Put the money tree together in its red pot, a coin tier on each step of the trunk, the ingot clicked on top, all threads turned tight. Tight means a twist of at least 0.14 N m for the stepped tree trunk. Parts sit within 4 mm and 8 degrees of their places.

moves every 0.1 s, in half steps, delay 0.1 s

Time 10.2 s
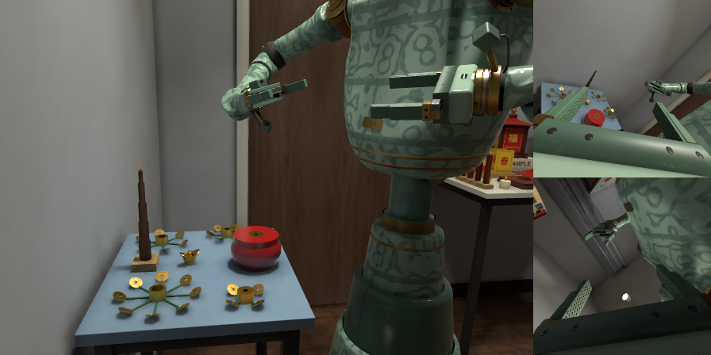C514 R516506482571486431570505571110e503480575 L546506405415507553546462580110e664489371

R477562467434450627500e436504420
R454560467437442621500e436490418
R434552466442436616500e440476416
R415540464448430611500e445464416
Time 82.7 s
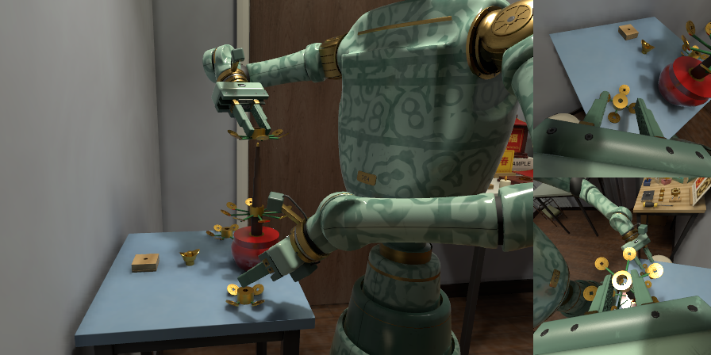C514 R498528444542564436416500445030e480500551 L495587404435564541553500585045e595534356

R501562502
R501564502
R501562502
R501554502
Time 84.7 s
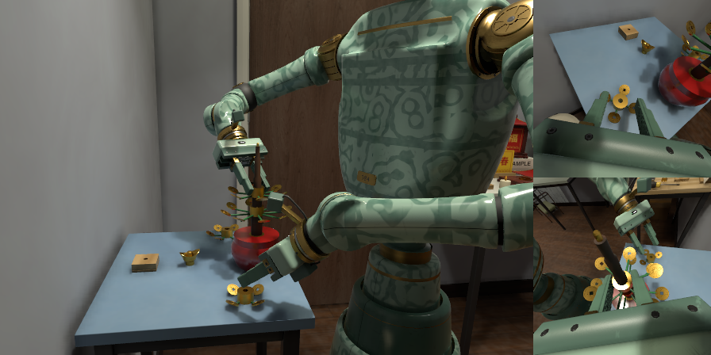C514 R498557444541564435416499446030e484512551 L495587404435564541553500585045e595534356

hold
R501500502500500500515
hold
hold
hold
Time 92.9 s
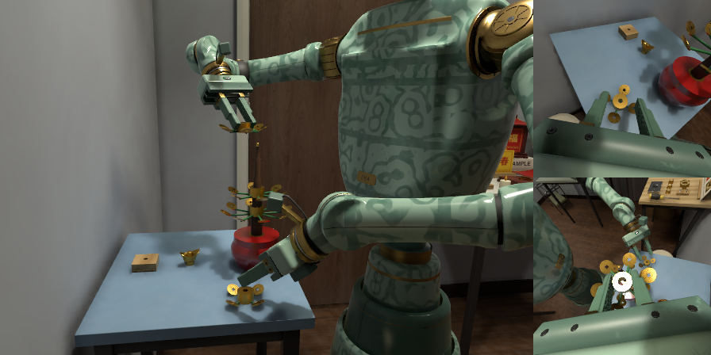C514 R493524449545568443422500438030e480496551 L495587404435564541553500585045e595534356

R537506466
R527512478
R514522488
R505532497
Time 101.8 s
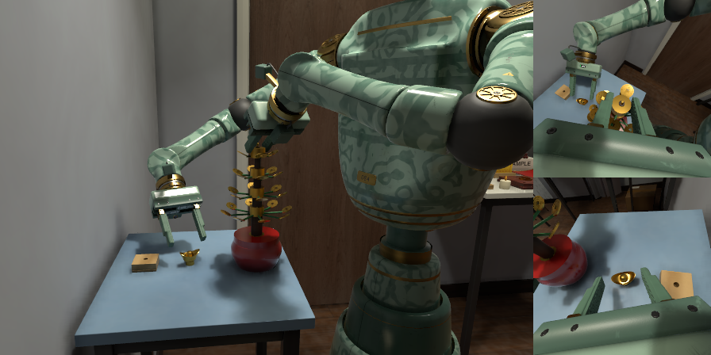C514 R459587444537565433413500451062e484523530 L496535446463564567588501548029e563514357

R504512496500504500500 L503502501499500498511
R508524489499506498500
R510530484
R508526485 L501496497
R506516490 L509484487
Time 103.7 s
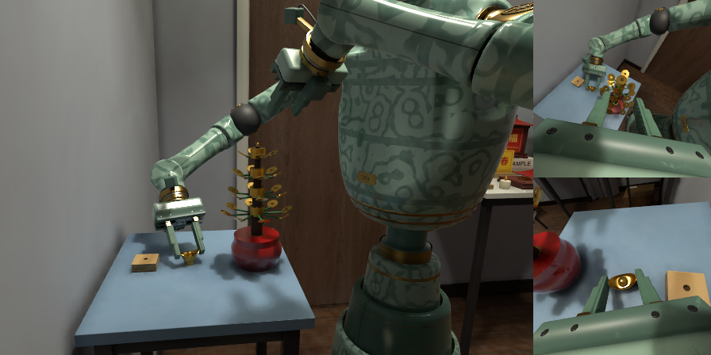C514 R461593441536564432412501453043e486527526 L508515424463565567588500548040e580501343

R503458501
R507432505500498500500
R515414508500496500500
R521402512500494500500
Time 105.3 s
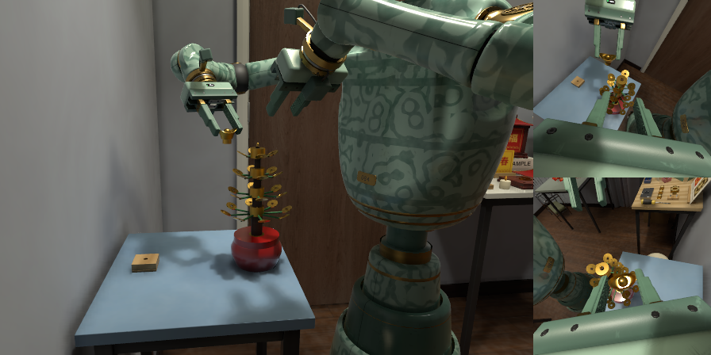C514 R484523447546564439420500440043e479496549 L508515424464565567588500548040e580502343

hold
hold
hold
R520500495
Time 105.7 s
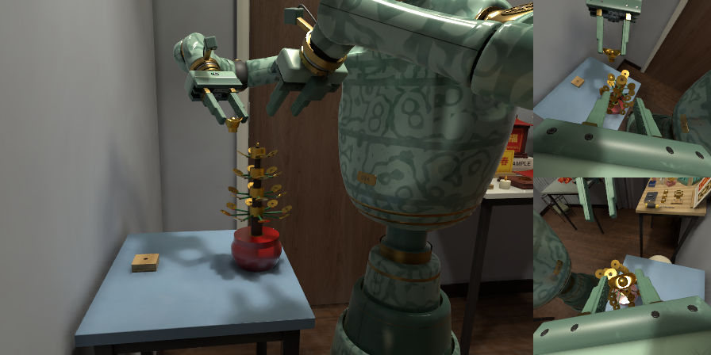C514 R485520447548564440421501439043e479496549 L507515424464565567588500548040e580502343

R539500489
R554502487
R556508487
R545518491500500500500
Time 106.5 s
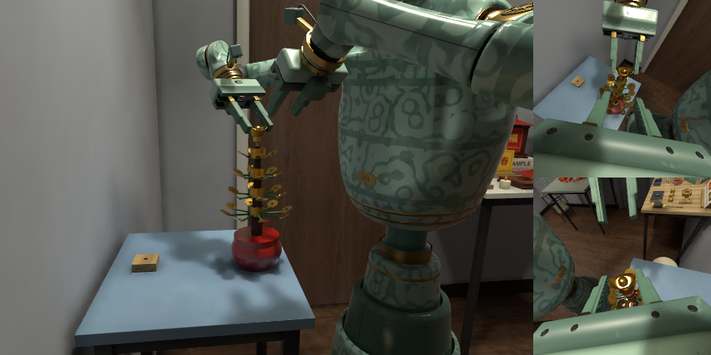C514 R498525444547564440421501439043e479499548 L508515424464565567588500548040e580502343

R500504500
R501504502
hold
R500502500
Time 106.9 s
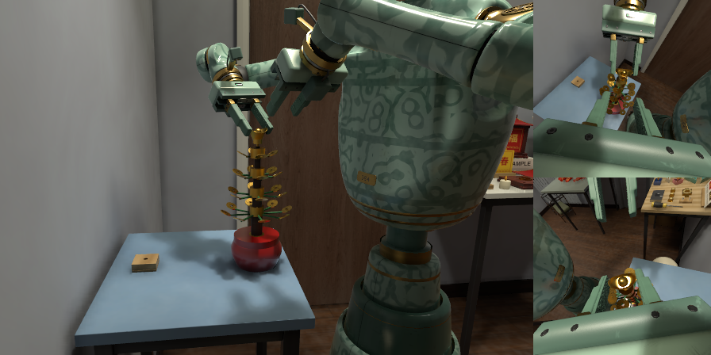C514 R498526444547564440421501439043e479499549 L508515424464565567588500548040e580502343

R500502500
hold
hold
hold
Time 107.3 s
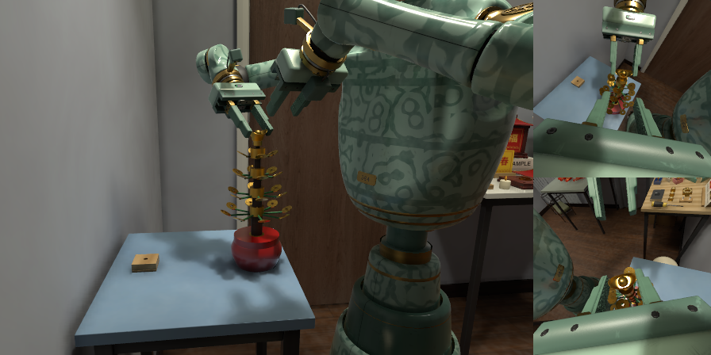C514 R498526444547564440421501439043e479500549 L508515424464565567588500548040e580502343

R500500500
R500504500
R500508500
R500510500
R500514500
R502518499
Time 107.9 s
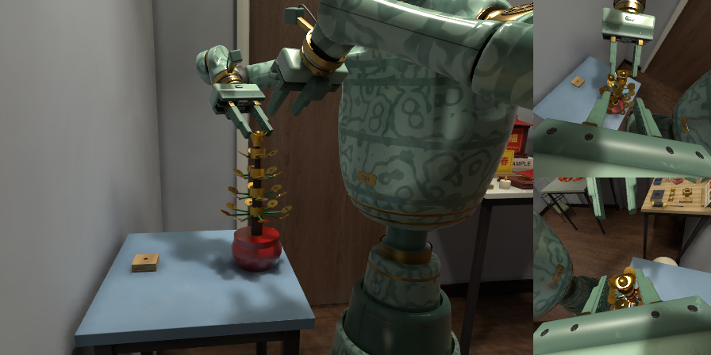C514 R498527444548564439421500439043e479500549 L508514424463565567588500548040e580502343

R502520499
R500522500
R500524500
hold
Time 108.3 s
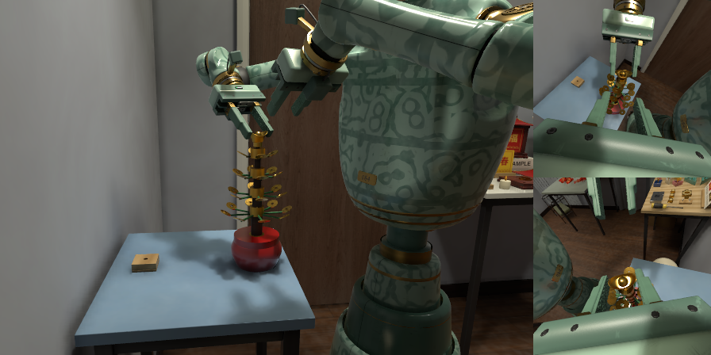C514 R498527444548563438421500439044e480501549 L508514424463565567588500548040e580502343

hold
hold
R500514500
R500508500
R500504500
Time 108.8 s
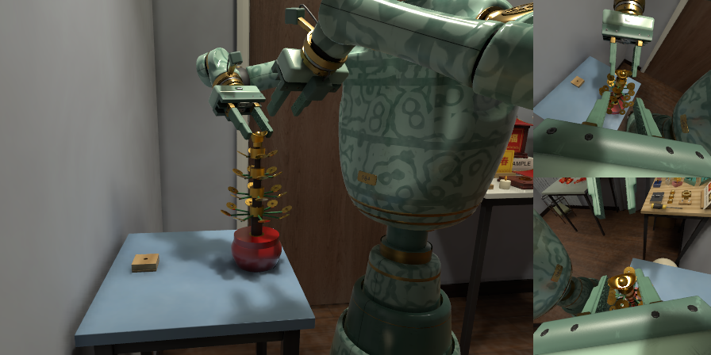C514 R498527444548563439421500439043e480501549 L508515424463565567588500548040e580502343

R500500500
R500496500
hold
hold
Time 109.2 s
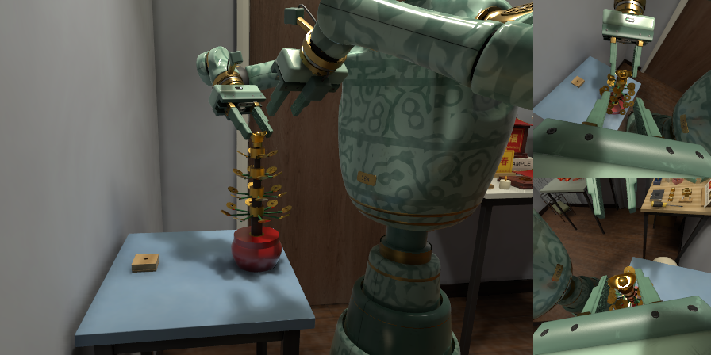C514 R498527444547564439421500439043e479500549 L508515424464565567588500548040e580502343

hold
R503498501500500500500
hold
R500498500
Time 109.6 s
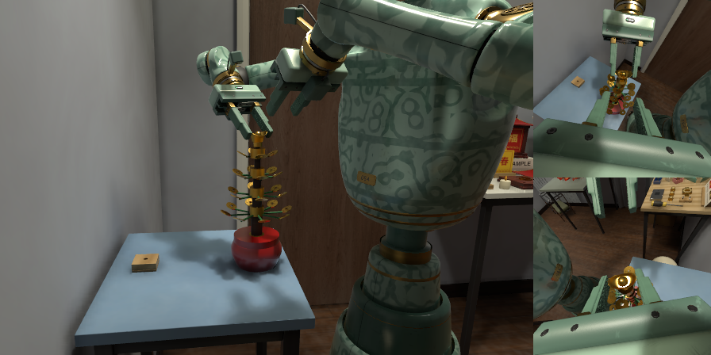C514 R498527444547564439421500439043e479500549 L508514424464565567588500548040e580502343

R500498500
R502500499500500500500
hold
hold
hold
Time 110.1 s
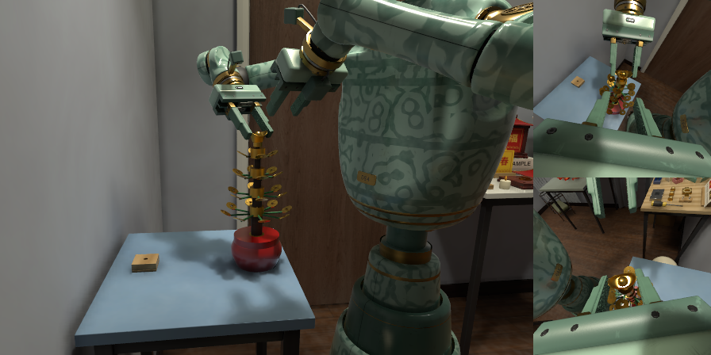C514 R498527444547564439421500439043e479500549 L508514424464565567588500548040e580502343

R500500500500500500515
hold
hold
R496492506
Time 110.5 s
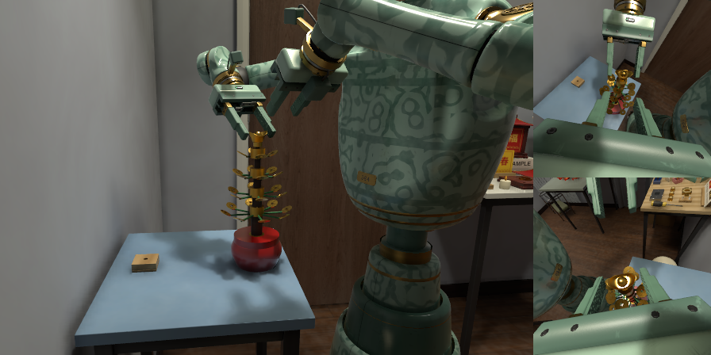C514 R498527444547564439421500439058e479500549 L508515424464565567588500548040e580502343

R490480516
R479466529
R471456539
R464448549
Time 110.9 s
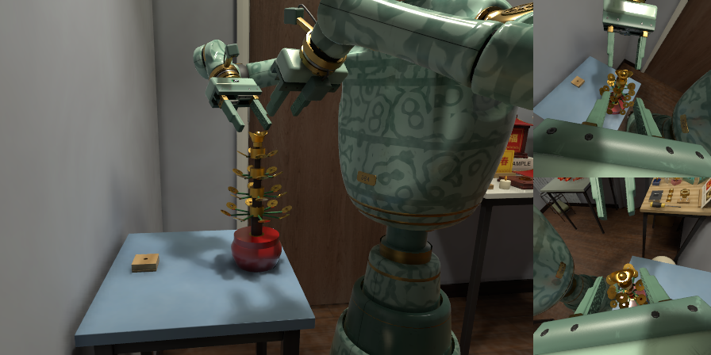C514 R494521449547564439421500439058e480497553 L508515424464565567588500548040e580502343

R462444553
R462444553501500497500
R461444551
R467450546
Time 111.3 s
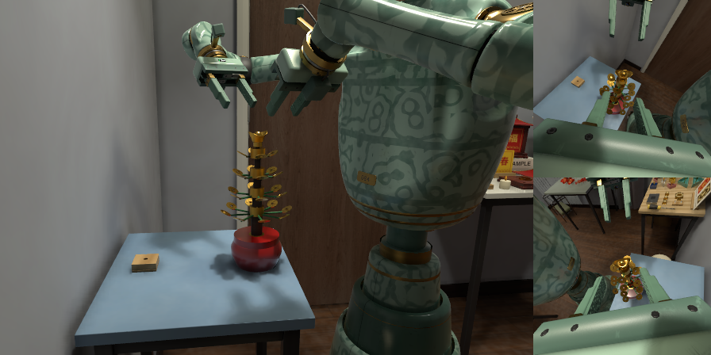C514 R486510460547564439421501439058e483491560 L508515424464565567588500548040e580502343

R471458537
R484476521
R494490510
hold
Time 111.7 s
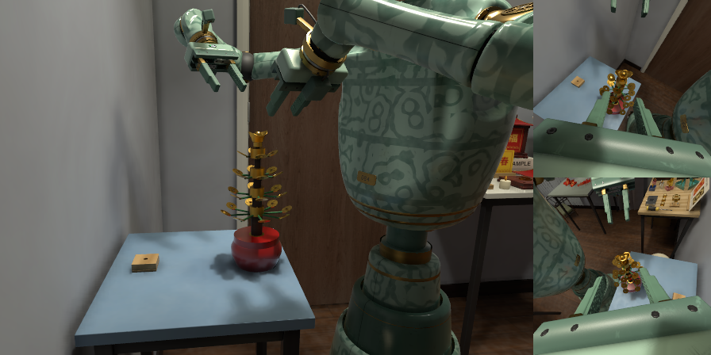C514 R482504465547564440421501439058e484488562 L508515424464565567588500548040e580502343

hold
hold
hold
hold
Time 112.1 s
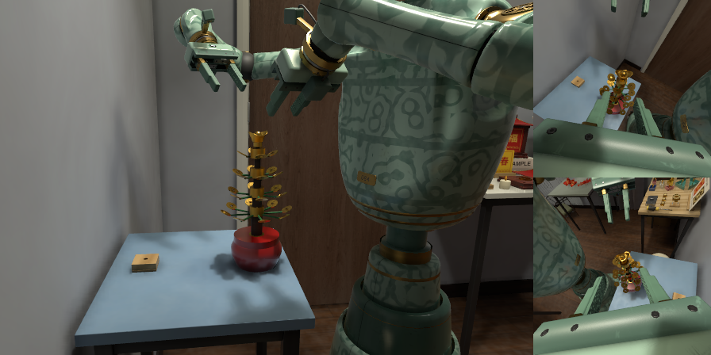C514 R482504465547564440421501439058e484488562 L508515424464565567588500548040e580502343

hold
hold
hold
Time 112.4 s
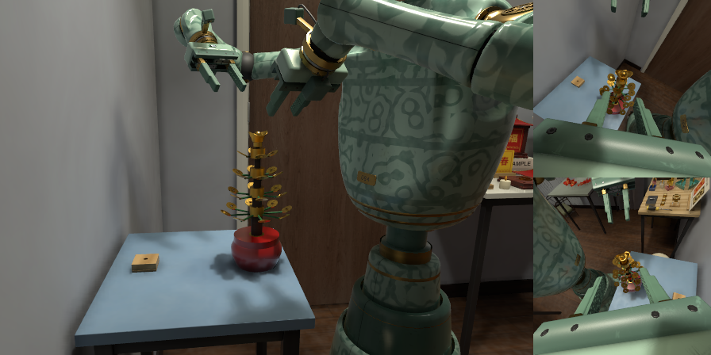C514 R482504465547564440421501439058e484488562 L508515424464565567588500548040e580502343

hold
hold
R500498500
done
